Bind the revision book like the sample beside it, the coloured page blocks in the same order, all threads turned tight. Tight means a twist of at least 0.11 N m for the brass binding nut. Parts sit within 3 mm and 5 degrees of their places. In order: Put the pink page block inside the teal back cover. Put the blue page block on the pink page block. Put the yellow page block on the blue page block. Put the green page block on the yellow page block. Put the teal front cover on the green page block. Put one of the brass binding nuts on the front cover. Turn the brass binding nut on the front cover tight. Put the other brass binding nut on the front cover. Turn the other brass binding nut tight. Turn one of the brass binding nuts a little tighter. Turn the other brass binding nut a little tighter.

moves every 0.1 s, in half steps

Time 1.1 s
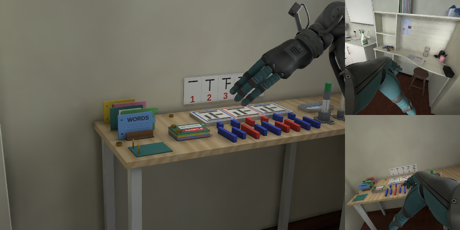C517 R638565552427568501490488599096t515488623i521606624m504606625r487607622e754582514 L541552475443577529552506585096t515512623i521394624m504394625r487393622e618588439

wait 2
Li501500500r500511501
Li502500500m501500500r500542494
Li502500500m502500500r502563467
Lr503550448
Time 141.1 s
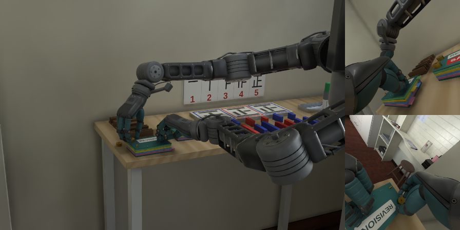C517 R471623584500600500446500416027t515526625i524567626m506567625r490540566e561577648 L494623586442574535563568462000t516452622i525450626m507449626r490459562e564590474

R501502498500422500500
R501504498502424501500
R503504499501446503500
R503502499499476502500
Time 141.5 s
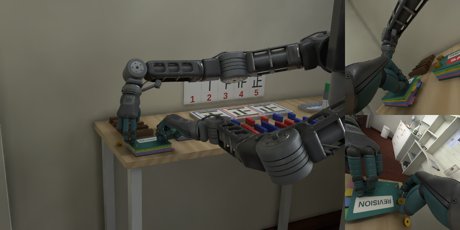C517 R471623583500600499489499401027t515526625i524567626m506567625r490540566e556573634 L494623586442574535563567462000t516452622i525450626m507449626r490459562e564590474

hold
hold
R502502501503504499500t500503500i500497500m500498500
R502502501500508500500t500505500i500494500m500495500
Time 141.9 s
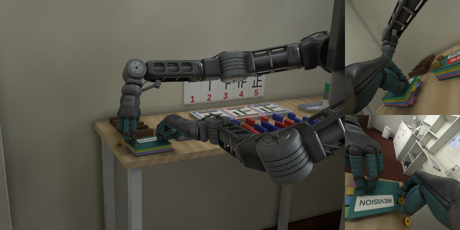C517 R471623584500600500488500401024t515527625i524566626m506566625r490540566e555573633 L494623586442574535563567462000t516452622i525450626m507449626r490459562e564590474

R502502501500510500500t500505500i500494500
R502502501500510500500t500502500i500496500m500495500
R503502499500510500500t501505499i499498499m500499499
R503502499500514500500t501512496i499495498m500497498r500500497
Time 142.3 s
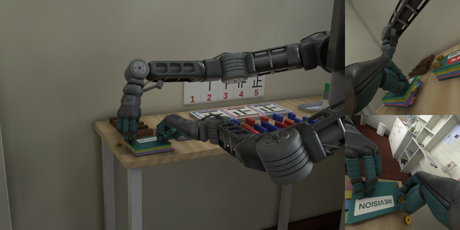C517 R471623584500600500480500402015t515531624i523560625m506561625r490540566e556574636 L494623586442574535563568462000t515452622i525450626m507449626r490459562e564590474

R500502500501540498500t502520493i498492497m500494497e517508545
R501500498499568497500t502520493i499492497m500493497r500500497
R503500499498582499500t501514496i499493498m500495498r500500497
R503500499498584499500t502515495m500493497
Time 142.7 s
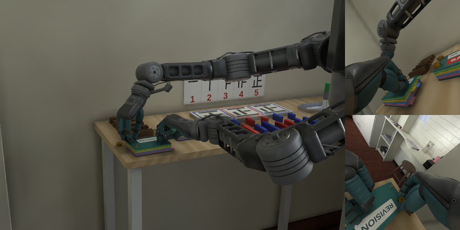C517 R471624584500600501436501423012t515534624i524559625m506561624r490540561e561576648 L494623586442574535563568462000t515452622i525450626m507449626r490459562e564590474

R503500499498582499500t502517494i498492497m499492497r500500497
R503500499498582499500t503519493i498491497m499490496r500501497
R503502499498582499500
R502502501499588497500r500501498
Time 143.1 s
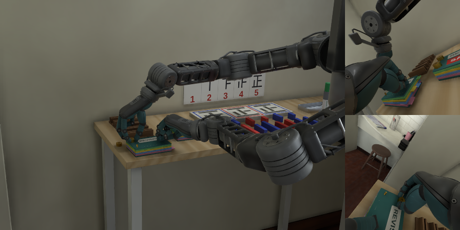C517 R471623584500600500403500474011t515534623i523559625m506561624r490541558e563576652 L494623586442574535563567462000t515452622i525450626m507449626r490459562e564590474

R502502501499596497500r500501498
R502504501501602498500t502517494
R502504501501604498500
R502504501501604498500t502516495i499491497m500491497r500501499
